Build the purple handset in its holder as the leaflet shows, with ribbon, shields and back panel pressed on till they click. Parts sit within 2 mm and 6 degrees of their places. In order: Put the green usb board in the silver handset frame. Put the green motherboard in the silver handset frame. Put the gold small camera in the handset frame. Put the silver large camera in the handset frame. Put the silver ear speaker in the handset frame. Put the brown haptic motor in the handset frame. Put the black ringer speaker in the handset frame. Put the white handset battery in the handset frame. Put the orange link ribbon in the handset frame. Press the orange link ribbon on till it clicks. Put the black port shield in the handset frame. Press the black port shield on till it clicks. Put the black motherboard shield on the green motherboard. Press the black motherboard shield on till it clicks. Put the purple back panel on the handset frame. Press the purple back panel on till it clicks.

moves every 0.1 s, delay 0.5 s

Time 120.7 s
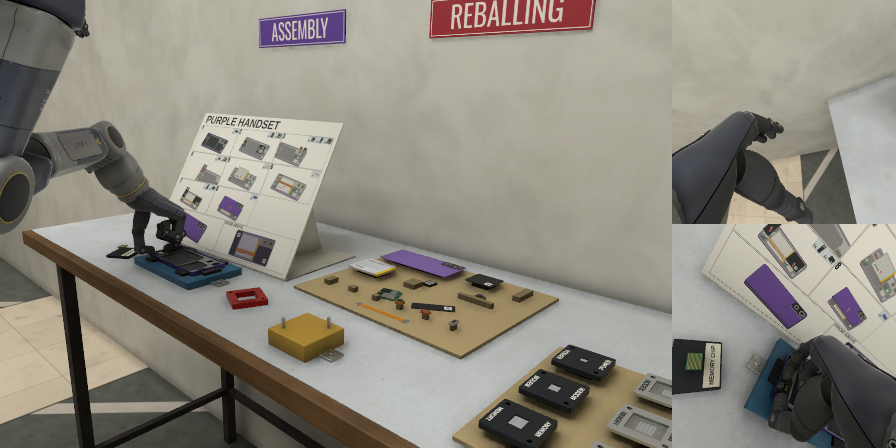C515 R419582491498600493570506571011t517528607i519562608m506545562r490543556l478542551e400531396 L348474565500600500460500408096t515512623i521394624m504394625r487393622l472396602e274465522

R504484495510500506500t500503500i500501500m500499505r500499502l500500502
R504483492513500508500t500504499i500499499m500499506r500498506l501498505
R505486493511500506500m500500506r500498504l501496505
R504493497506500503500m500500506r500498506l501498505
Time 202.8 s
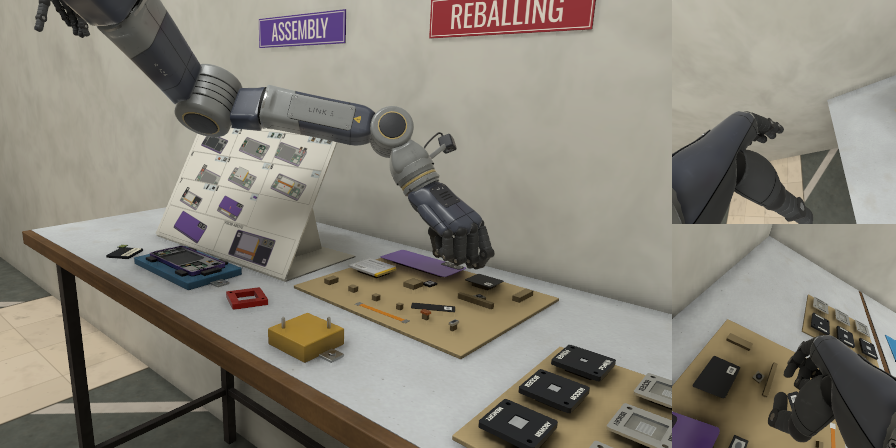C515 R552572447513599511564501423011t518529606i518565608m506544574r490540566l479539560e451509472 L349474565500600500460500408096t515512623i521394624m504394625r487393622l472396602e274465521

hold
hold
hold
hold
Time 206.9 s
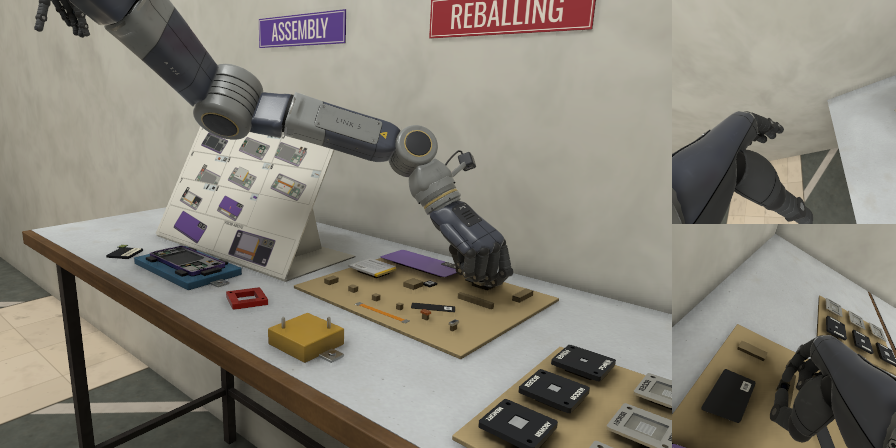C515 R558578448513599511564500423003t518533606i518559608m506544565r490541557l478541552e458510466 L349474565500600500460500408096t515512623i521394624m504394625r487393622l472396602e274465521

Re497512490
Re497514487
Re498512486
Re498511486
Re499511486
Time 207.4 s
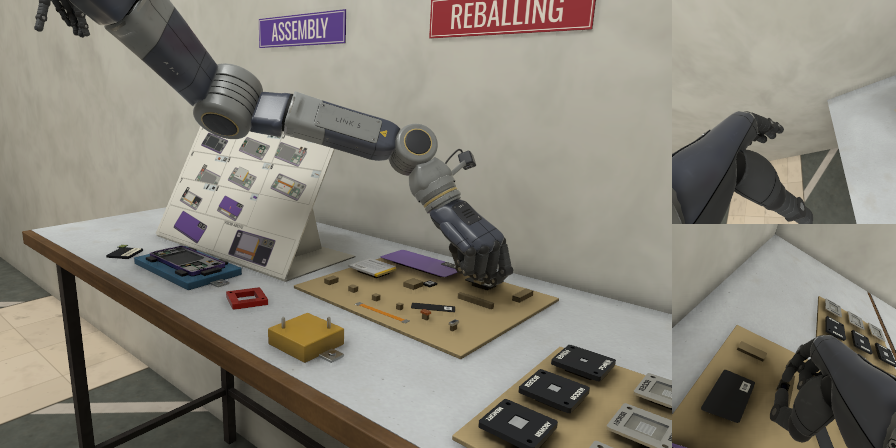C515 R558577448513599511564500423004t518533606i518559608m506545563r490542557l478541551e458510467 L349474565500600500460500408096t515512623i521394624m504394625r487393622l472396602e274465521

Re500510486
R496495499500498500500e495511487
R488485501500493500500e484514492
R478479502499488500500
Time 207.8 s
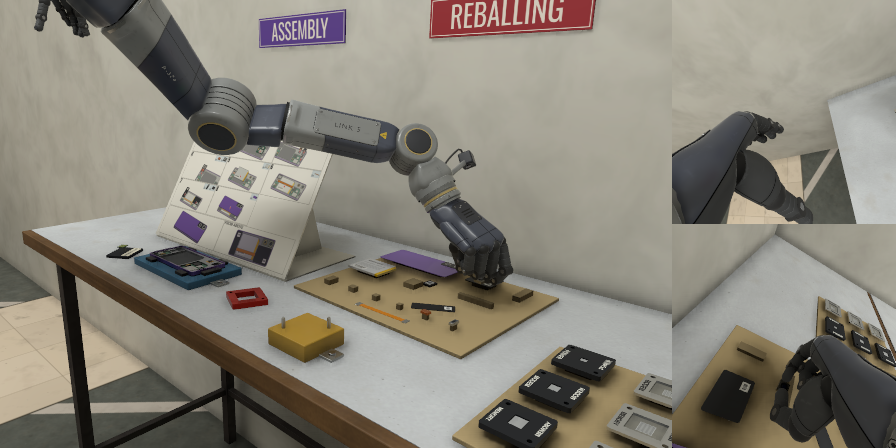C515 R558577448513599511564500423004t518533606i518559608m506545563r490543556l478542551e456515462 L349474565500600500460500408096t515512623i521394624m504394625r487393622l472396602e274465521

R469481503498485500500
R463487504498483500500
R461493504498482500500
R460497503498483500500
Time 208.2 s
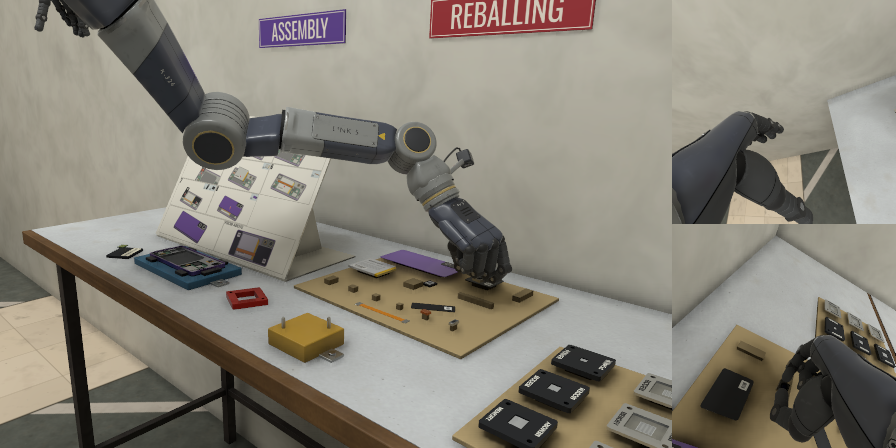C515 R557576448512599511566500424004t518533606i518559608m506545563r490543556l478542551e455520456 L349474565500600500460500408096t515512623i521394624m504394625r487393622l472396602e274465521

R460499503498483500500
R460500504498482500500
R460500504498482500500
R459500504499483499500
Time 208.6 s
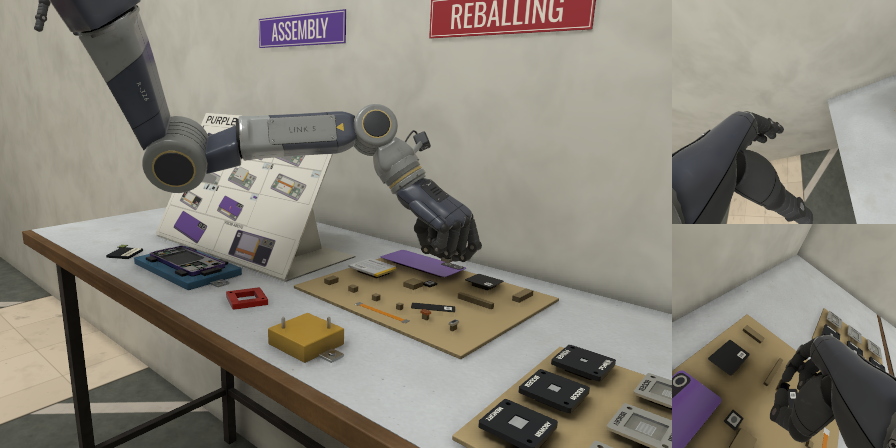C515 R543569450510599511581498442004t518533606i518559608m506545563r490543556l478542551e441529452 L348474565500600500460500408096t515512623i521394624m504394625r487393622l472396602e274465521

R459500504499483499500
R460501504498483500500
R460501503498483500500
R460501504499483499500
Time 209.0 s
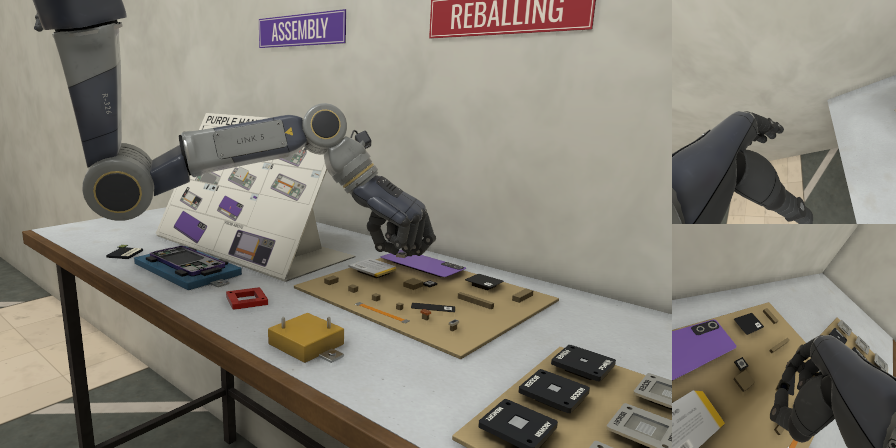C515 R525568452508599509594495466004t518533606i518559608m506545563r490543556l478542551e424537438 L348474565500600500460500408096t515512623i521394624m504394625r487393622l472396602e274465521

R460501504499483499500
R459500504499483499500
R460500504499483499500
R460500505499482499500
